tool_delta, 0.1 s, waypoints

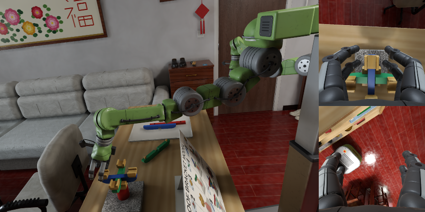R 478 456 1337, -4 100 1, 50 2 87, 126, tips 18 -74 147, 18 74 147, -18 74 147, -18 -74 147. L -310 537 623, -34 94 1, 3 1 100, 53, tips 18 34 147, 18 -34 146, -18 -34 146, -18 33 147. Base. Camera 705, -5 40 91, 99 12 0

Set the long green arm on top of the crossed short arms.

R500501500500500500500t500500500i500500500m500500500r500500500 L509500475501499500501t500500500i500500500m500500500r500500500 B500500500
